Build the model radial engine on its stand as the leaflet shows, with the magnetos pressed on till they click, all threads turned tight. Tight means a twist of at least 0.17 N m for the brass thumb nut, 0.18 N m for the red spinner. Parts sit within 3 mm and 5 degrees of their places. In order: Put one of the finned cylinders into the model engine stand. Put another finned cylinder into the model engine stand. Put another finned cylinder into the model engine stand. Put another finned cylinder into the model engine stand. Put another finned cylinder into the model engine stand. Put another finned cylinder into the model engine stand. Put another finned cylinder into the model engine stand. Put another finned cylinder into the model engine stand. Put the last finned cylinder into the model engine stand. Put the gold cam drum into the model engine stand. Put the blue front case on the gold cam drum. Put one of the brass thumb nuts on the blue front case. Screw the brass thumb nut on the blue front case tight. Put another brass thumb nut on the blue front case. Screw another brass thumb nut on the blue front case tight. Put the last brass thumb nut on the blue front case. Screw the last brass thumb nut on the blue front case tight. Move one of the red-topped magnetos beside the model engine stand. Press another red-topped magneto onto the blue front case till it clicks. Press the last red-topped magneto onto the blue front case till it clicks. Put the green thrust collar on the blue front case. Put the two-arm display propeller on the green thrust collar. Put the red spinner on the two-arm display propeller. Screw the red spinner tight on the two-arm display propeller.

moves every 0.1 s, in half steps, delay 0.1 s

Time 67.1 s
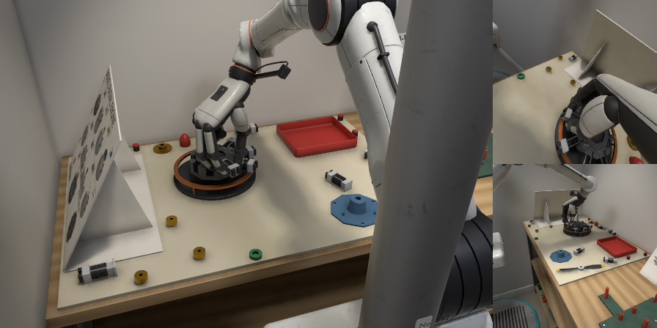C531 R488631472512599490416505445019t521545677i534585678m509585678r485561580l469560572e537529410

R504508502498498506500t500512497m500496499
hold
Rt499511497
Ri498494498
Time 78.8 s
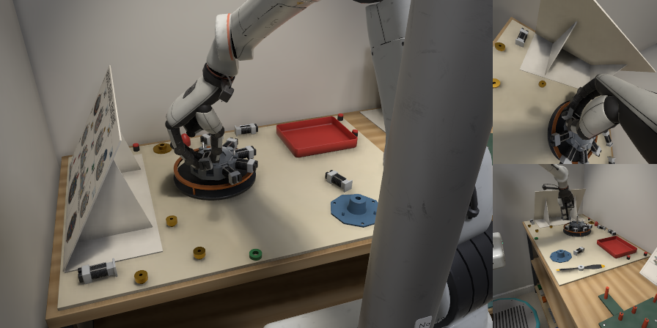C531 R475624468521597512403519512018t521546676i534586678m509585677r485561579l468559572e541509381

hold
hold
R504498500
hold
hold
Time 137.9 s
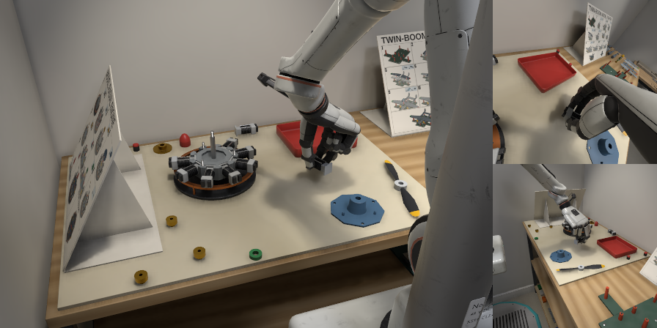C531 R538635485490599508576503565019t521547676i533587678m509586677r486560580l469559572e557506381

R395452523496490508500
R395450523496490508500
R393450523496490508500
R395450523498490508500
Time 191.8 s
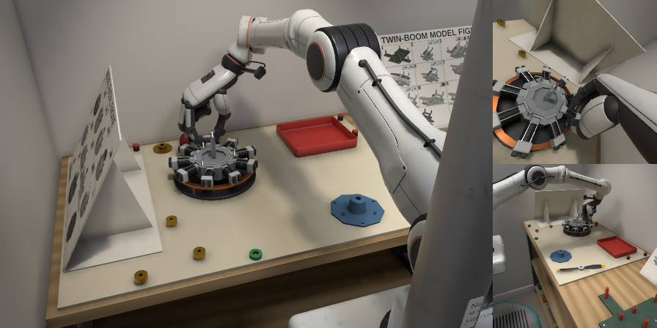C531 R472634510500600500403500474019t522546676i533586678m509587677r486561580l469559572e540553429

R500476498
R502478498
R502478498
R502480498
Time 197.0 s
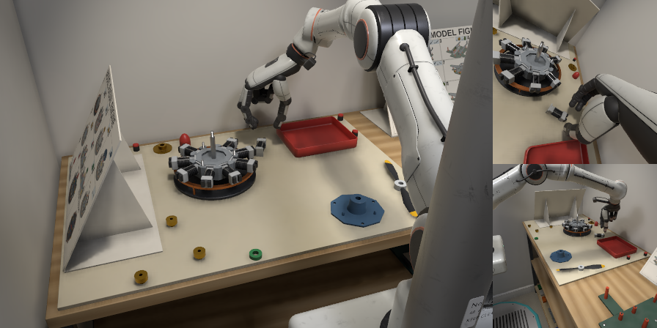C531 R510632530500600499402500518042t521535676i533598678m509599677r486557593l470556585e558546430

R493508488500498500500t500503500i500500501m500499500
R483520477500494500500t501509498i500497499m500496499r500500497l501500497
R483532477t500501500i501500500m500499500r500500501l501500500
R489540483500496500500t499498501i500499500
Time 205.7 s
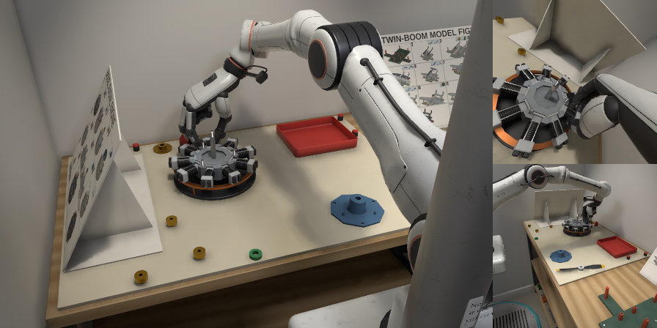C531 R472637511498600501403499475018t521549675i533588677m508589677r486561580l469559572e541553429

Rt500499500i500502500m500502500
Rt500499500i500502500m500502500
Rt500498500i500503500m500503500
Rt500492500i500505500m500504500r500497504l501498504
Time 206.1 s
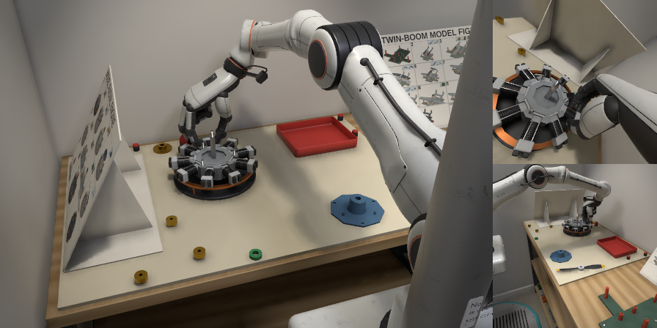C531 R472636511498600501403499475023t522546676i534590677m509591678r486561580l469559572e541552429

Rt500492500r500498504l500498504
Rr500497509l501497508
Rr500500506l500499505
R502486498r500499504
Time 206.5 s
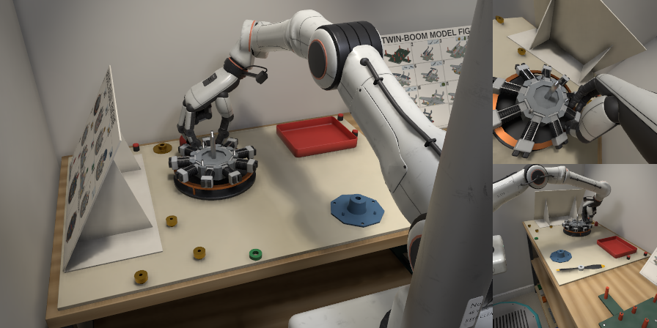C531 R472637511498600501403499475035t521538676i534595678m509595678r486559585l469557577e541552429

R502466498t500500501r500500503l501500502
R502452498r500500503l501500502
R502452498r500500503l501500502
R502462498r500500503l500500503
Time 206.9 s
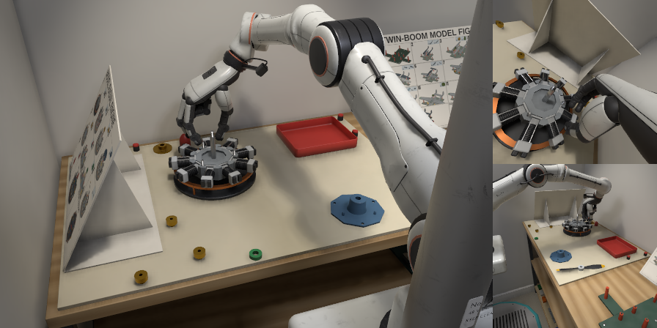C531 R472631511498600501403498475036t521538677i534595678m509595678r486558591l470556582e541551428

Rr500499502
R502496498
hold
hold
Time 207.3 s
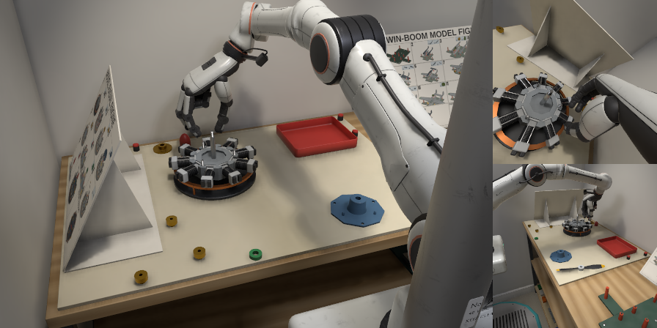C531 R472626511498600501403499475036t521538677i534595678m509595678r486557593l469556584e541550427

Rt500498500i500503501m500499500
Rt499487502i498516504m499490494
Rt500469503i496532504m498473469
Rt500458500i493539500m499471447
Rt502466498i491533496m503483444
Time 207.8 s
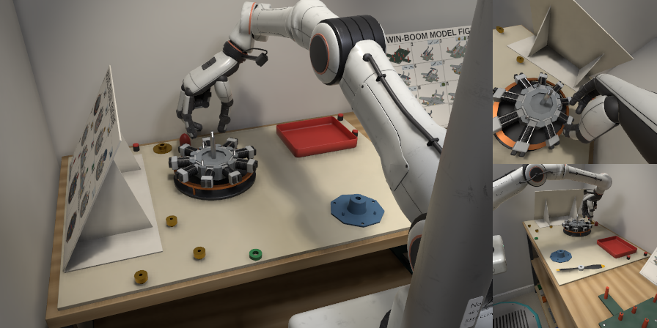C531 R472626511498600501403499475052t521524679i532613682m505581667r486557593l469556584e541550428

Rt501476495i492521494m503494462
Rt500488497m500499484
Ri498505498m500498493
hold
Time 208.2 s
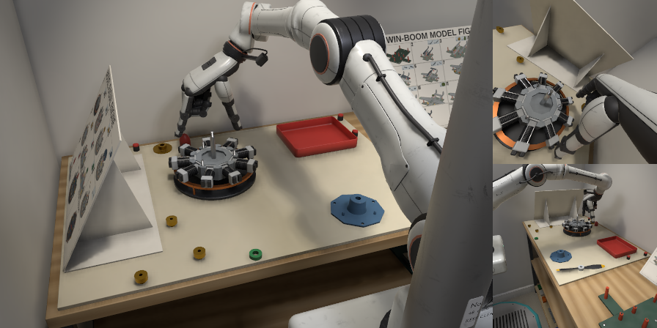C531 R472626511498600501403499475095t522486676i522643678m509563608r486557593l469556584e541550428

hold
hold
R492484502502508500500t500505501i500495500
R482472507506516502500t500511502i500489501
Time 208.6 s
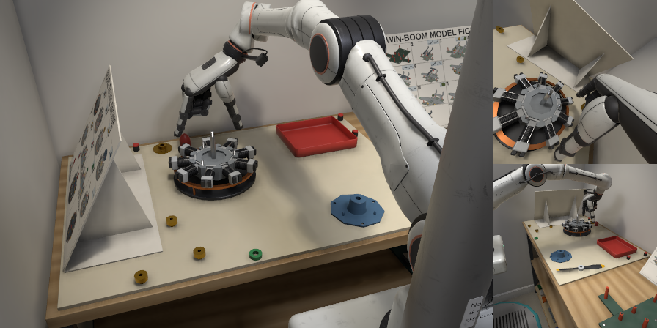C531 R472626511498600501403499475098t521484675i522645677m509562606r486557593l469556584e541550428

R469478513508526502500t500513501i500491500
R459494518512536503500t500513500i500494498
R449506522514544501500t500510500i500493499
R443508525516548501500t500511500i500489500
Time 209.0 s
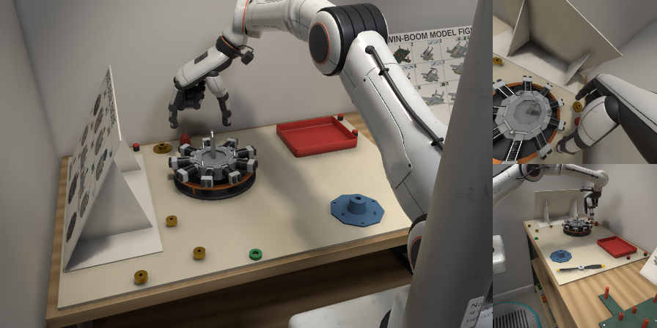C531 R465623514498600506400499494077t522499677i522632678m509562606r486557593l469556584e540544423

R441512525518548501500t500512500i500487500
R443510525518548499500t500510500i500488500l501499500
R445508523518544497500t500510500i500488495
R451508520516538497500t500509498i500488487
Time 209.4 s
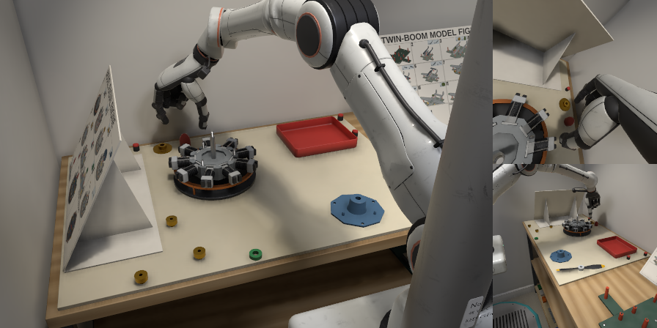C531 R453626521505599515405500531056t522513677i522618678m509562606r486557593l469556584e533540417

R455510518514534497500t500509492i502488479
R461510516512530497500t501510484i502490484
R465514514512526497500i502490492
R469520515510522496500t500504491i500497499
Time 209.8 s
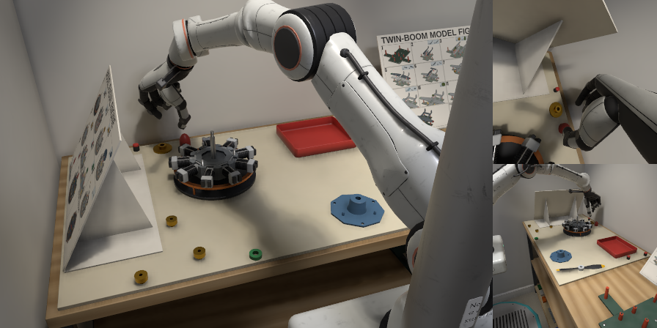C531 R444629525513597521416499555034t522526669i524601658m509562606r486557593l470555584e525544415

R475530511508518496500t501506492i500496500
R482540509508516496500t501510494
R490538504506510498500t500504500i501495498m500500499r500500499l500500499
R496528502t500498499i500499500m500501500r500500501l500501500
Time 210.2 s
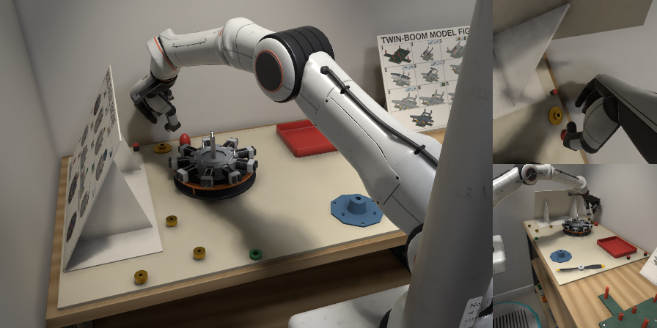C531 R438635528519595523426499567023t523534656i524595657m509561605r486557593l470555584e518552416

R500512500t500499498r500500501
R502504498m500500501l500500501
Rt501505499
Rt501507499i501495498m500500499r500500498l501500499
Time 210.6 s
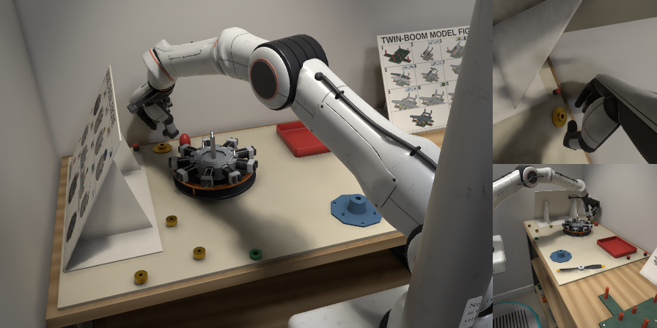C531 R437639529520595524427498568022t523535654i524594657m509562605r486557594l470556585e517555416

Rt501503501i500500499m500501500r500500499l501500500
Rt500501500i500501500m500500501
Rm500500501r500500501
R504498498
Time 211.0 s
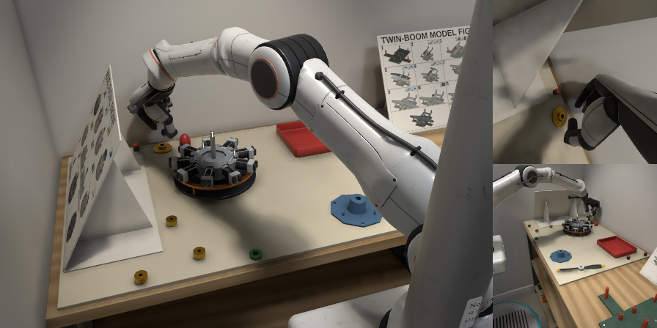C531 R437639529520595524427498568017t524540655i524594656m509562605r486557593l470556584e517554416

hold
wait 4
R502506500
R502518500
R504528498
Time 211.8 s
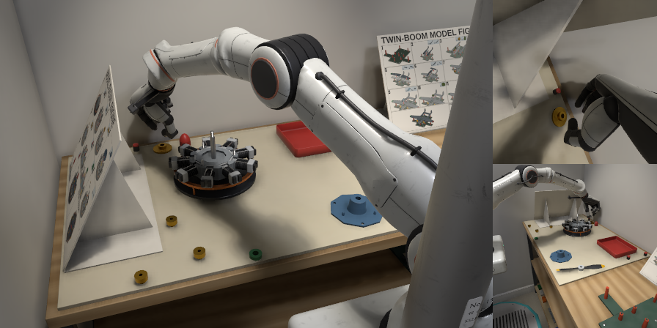C531 R438640529520595525427498568017t524539654i524594656m509562606r486557594l470555585e517555416

R504528498
R502528498
R502528498
R502524498
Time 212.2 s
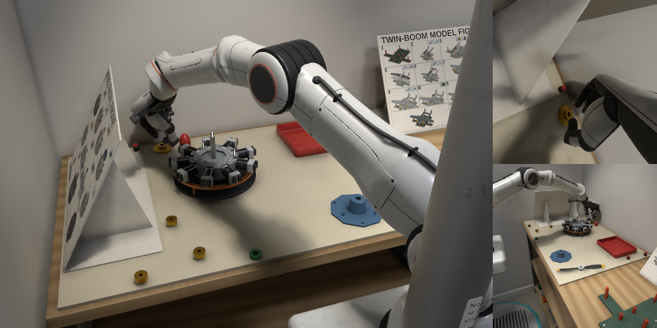C531 R438647529520595524427498568017t524539654i524594656m509562606r486557594l470555585e517557417

R502516500
hold
hold
hold
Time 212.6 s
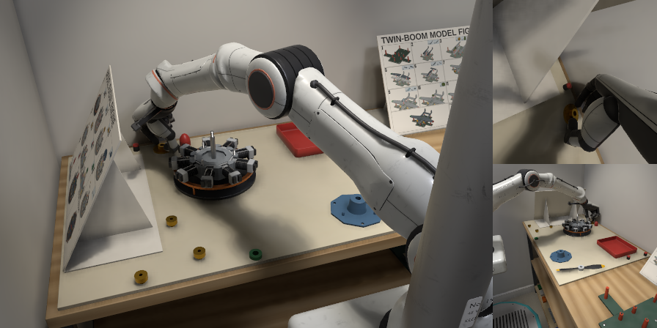C531 R438651529520595525427498568017t524540654i524594656m509562606r486557594l470555585e516559418

R502498498t500503500i500498500
Rt500505500i500495500
hold
Ri500495500
Ri501495500
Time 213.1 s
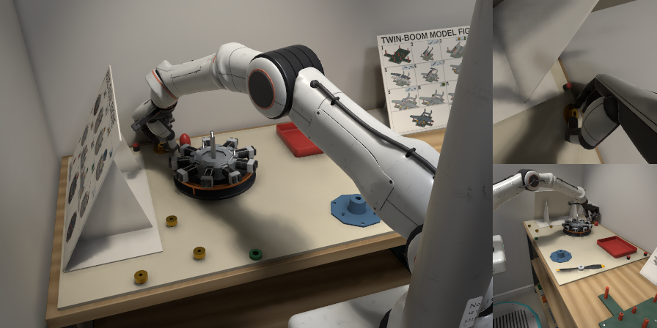C531 R438651529520595525427498568011t524544654i525590656m509562606r486557594l470555585e516559418

Rt500496500
Ri500495500
Ri500495500
Ri500495500
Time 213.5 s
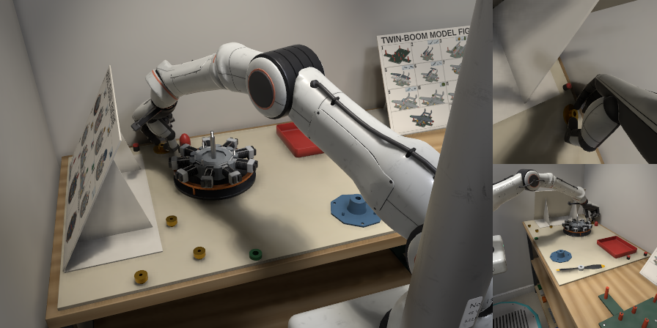C531 R438651529520595525427498568011t524541654i525585656m509562605r486557594l470555585e516559418

Ri500495500
Ri500495500
Ri500495500
Rt501505500i500500499m500500499r500500499l500500499
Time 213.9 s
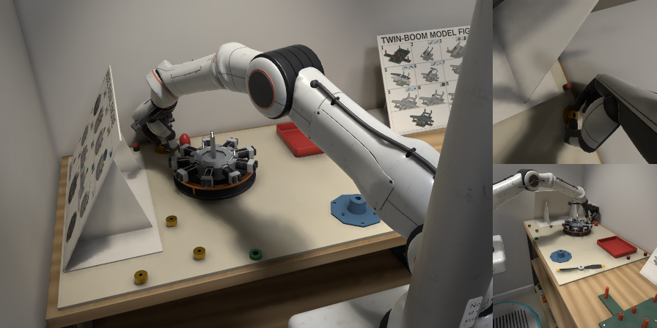C531 R438651529520595525427498568010t524539654i526580657m509562605r486557594l470555585e516559418

Rt501508499i500499499m500500496r500500496l500500497
R504498498m500499495l501500496
R502490498t501506499i501496499m500500495r500500496l501501496
R502478498m500500495r500500496l501501496
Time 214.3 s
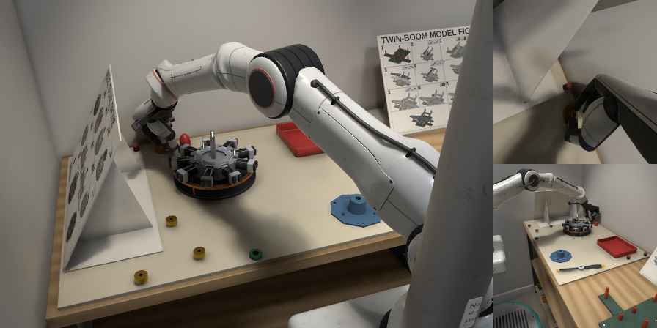C531 R438651529520595524427498568007t524543655i526581657m509561601r486557590l470556581e516559418

R502464498t500503499m500500495r500500496
R504454500i500497498m500500496r499501497l500501497
R512448501m500501498r499502498
R524444501500496500500m500501500
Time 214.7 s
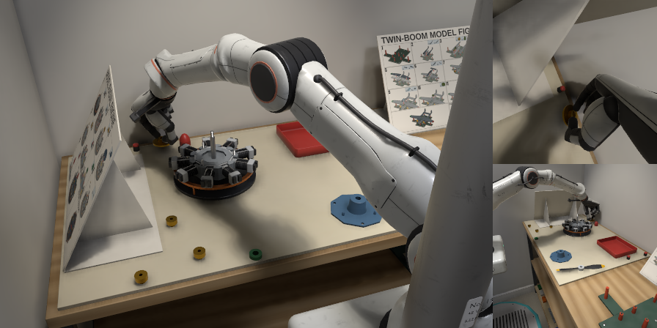C531 R438643529520595525427498568007t524543655i526581657m509562595r486557586l470557577e517556417

R546452502500488500500l500500501
R570466505500482500500
R584482508498478500500
R588494508498478500500l501500500
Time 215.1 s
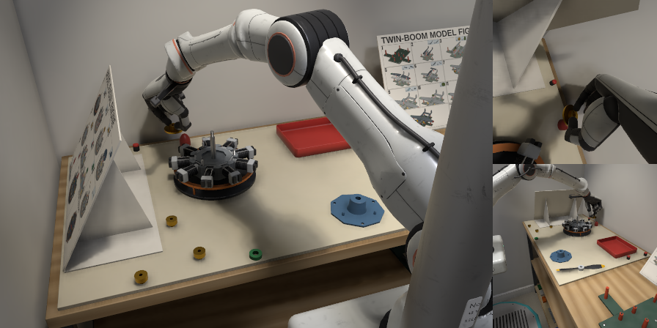C531 R449635530517595527420497560008t524543655i526581657m509562595r486558585l469557578e524545416

R586504508498478500500t501504498i501496498l501500499
R584506508498478502500m500500499r500501498
R582508508498478502500t501505498m500501498l500500498
R584514508498478500500m500501497r500501497l500501498
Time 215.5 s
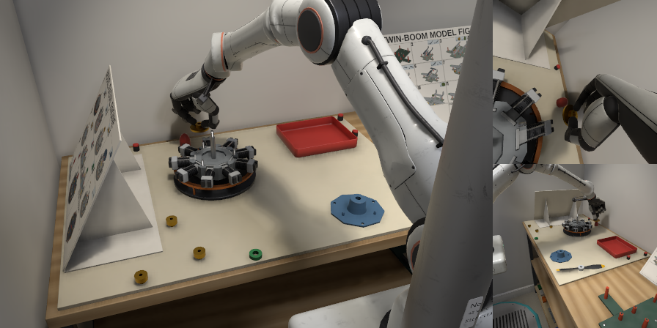C531 R466635532512595529411497545007t524543655i526581657m509562595r486559584l470558577e535537416

R580528508498480500500l500501498
R572540507498484500500m500500498r500501498
R548550504498488500500
R524550501
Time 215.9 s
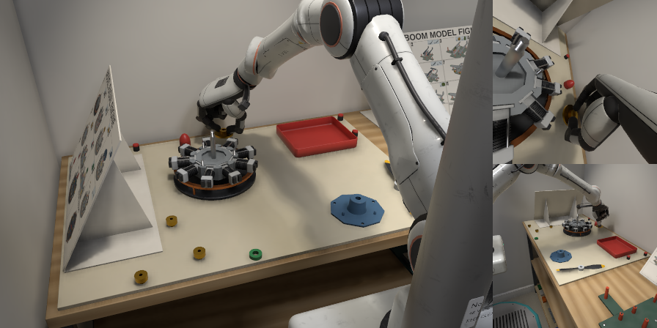C531 R481642534507595530405497532008t524543655i526581657m509563592r486560582l469559575e543537420

R508540498
R504524498t500504499
R502510498t500503499i500497499m500500502r500500501l501499501
R502502498m500499503r500499502l501499502
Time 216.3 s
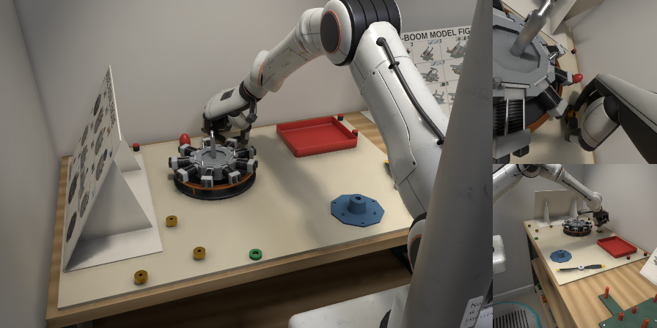C531 R483650534507595530405497531008t524543655i526581657m509563592r486560582l469559575e544540423

Rm500499503r500499503
Rm500500503l501499502
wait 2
R500498498
R498498498
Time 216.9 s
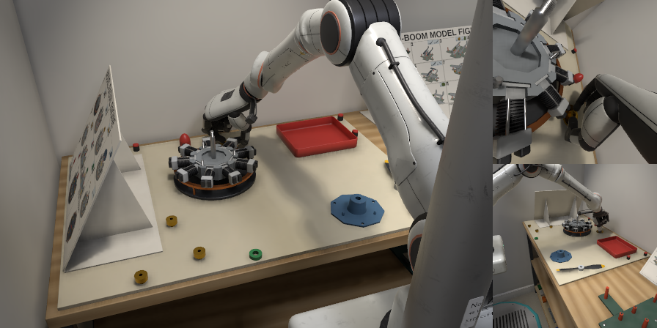C531 R483650534507595530405497531008t524543655i526581657m509563596r486559585l470557577e544541423

hold
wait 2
Rt500501499i500498499
Rt499500500i500499500
Rt500499500i500501500
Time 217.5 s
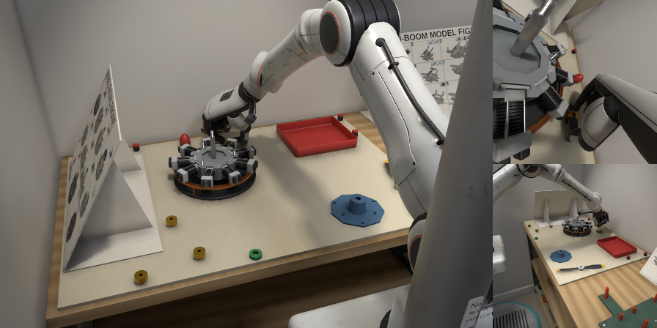C531 R483650534507595530405497531008t524543655i526581657m509563596r486559585l470557577e544541423

Rt500499500i500502500
Rt501498500i500503500
Rt500497500i499503500
Rt500493500i499511499m500500503r500500503l500500502
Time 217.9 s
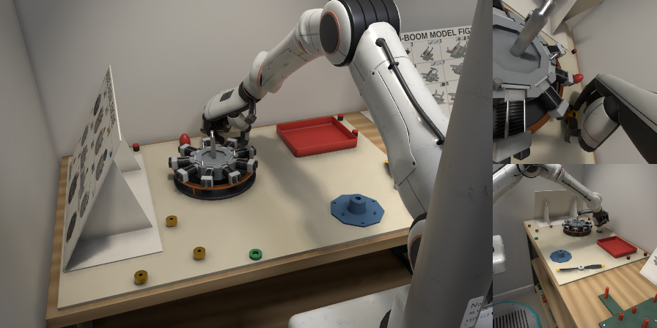C531 R483650534507595530405497531011t524541655i526583657m509563596r486559585l470557577e544541423

Rt499493500i498512500m500498505r500498504l500500504
Rt500497500i499509500m500498506r500497505
Rt500501500m499500506r500498504
Rr500500503l500500502
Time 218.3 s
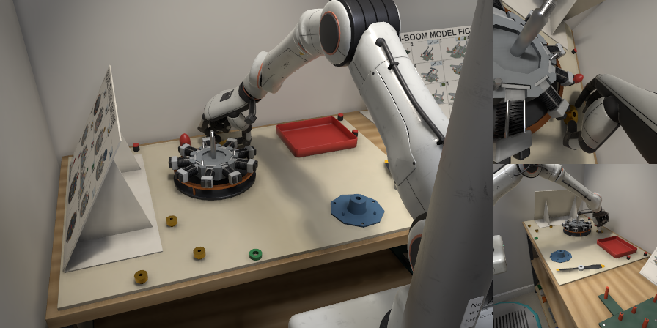C531 R483651534507595530405497531023t524534655i524595657m509561601r486557589l469557581e544541423

Rr500500502l500500502
R502486498t500501500m500500501r500501502
R502466498l501499501
R504456500494508504500r500501501l501499501
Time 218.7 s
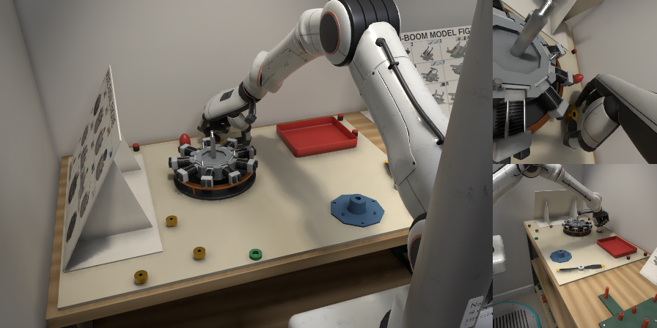C531 R483650534507595530405497531022t524536655i524596657m508562605r486557592l469557583e544540423

R508464500486518505500
R512476503480526509500
R514484505477532511500l500500501
R516492505475534513500
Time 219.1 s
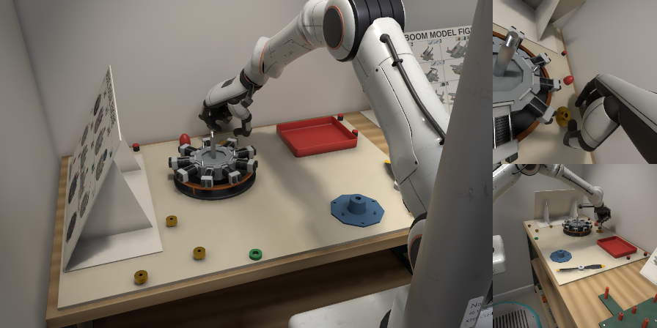C531 R484642534506598520410497543021t524537655i524596657m509562605r486557593l470556584e545538422

R514494503477534515500
R514496501479532517500
R514496501483528515500
R512496501485524513500
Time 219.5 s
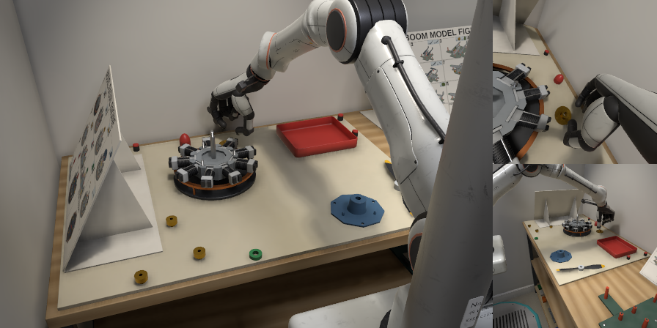C531 R486641534498600502424497565021t524537655i524596657m509562605r486557594l470556585e547540423

R510496498489520512500
R510498498492516510500
R508498498494512506500
R504498500496506504500
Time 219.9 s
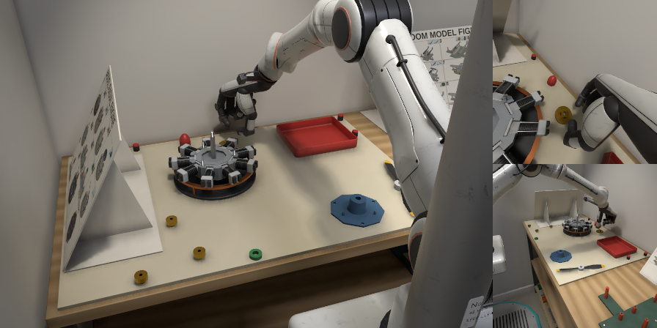C531 R488641533488599493436498577021t524537655i524596657m509562605r486557594l470556585e549540424

R500498498500502502500
hold
R500496498
hold
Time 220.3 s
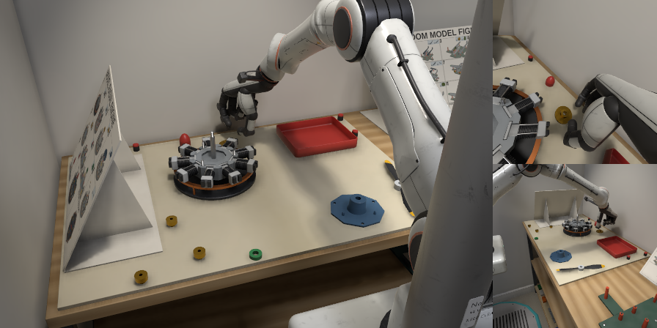C531 R488641533486599492438498579021t524537655i524596657m509562605r486557594l470556585e549539424

R494506498t500501500i500498499
R478518493t500504499i500496498m500500498r500500498l500500498
R472530491t500501499i500498499m500500501r499500500l501500500
R482536495t500501500i500500501m500500501
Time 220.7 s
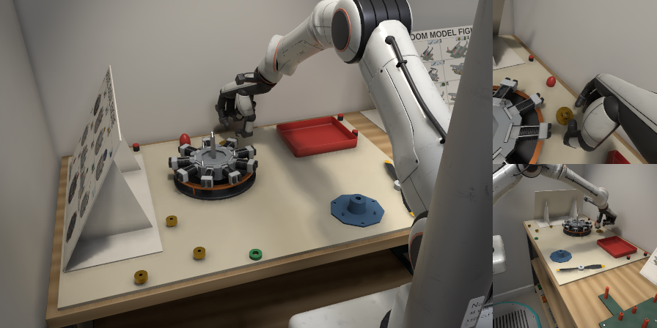C531 R486643533486599492438498579019t524538655i524595656m509562605r486557593l470556584e548540424

R492534498i500501501r500500501l500500501
R498526498
R500514498
R502504498
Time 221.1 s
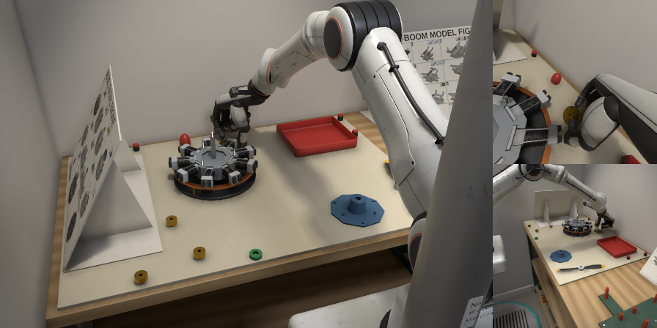C531 R483651532487599492438498579018t524539655i524595657m509561605r486557593l470556585e546544426

R502500498
Rt500499500
hold
Rt500505500i500495500
hold
Ri500495500
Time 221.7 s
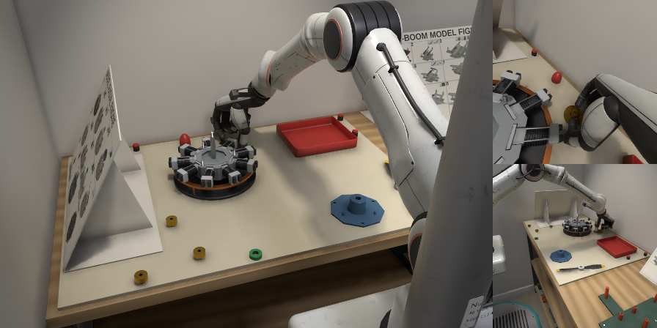C531 R483651532486599492438498579017t524540654i524594657m509561605r486557593l469556585e546544426

Ri501494499
hold
Rt500501501i500495500
Rt500502500i500495500
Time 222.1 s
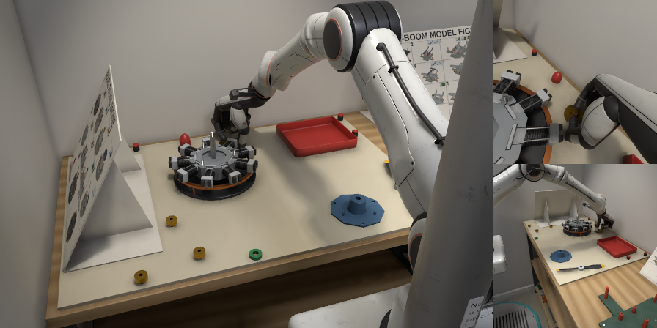C531 R483651532487599492438498579009t524544654i525588657m509561605r486557593l469556585e546544426

Rt500503500i500500499
Rt500500499i500498499
Rt501502499i501496498m500500497r500500497l501500498
Rt501503499i501494498m500499495r500500496l501501496
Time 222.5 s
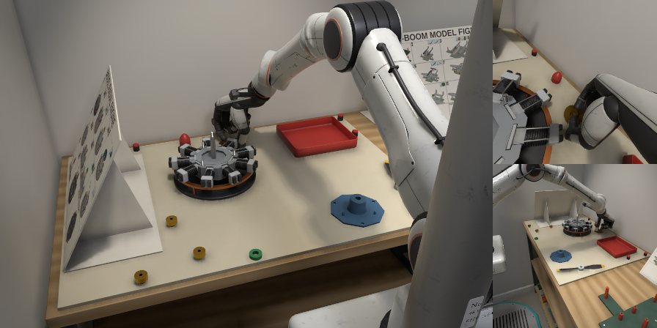C531 R483651532487599492438498579007t524546654i525587657m509561605r486557593l469556585e546544426

Rt501504499r500500496
R502492498t501505498i501495498m500500495r500500496l501501496
R502484498m500500495r500500496l501501497
R502470498r500500496l501501497
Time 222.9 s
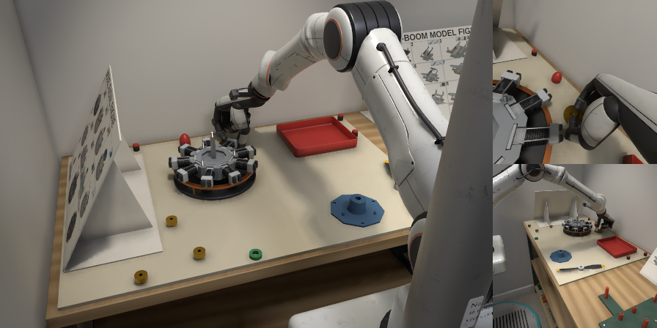C531 R483651532487599492438498579006t524545654i526584656m509561600r486557589l470557580e546544426

R500460498m500500496r500501496l500501497
R500452492500498500500m500500496r499501496l500500497
R499446484m500500496r499501496l500501497
R497438474500496500500m500501496r499501497l500501497
